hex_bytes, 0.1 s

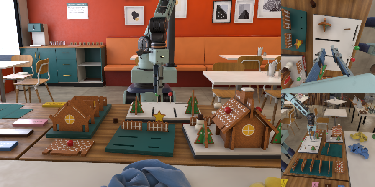R 77 253 1102, 0 100 1, -29 -1 96, 25. Base. Camera 382, 0 24 97, 100 1 0

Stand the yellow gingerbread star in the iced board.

84A6CC81C8098068EBD0C800800800
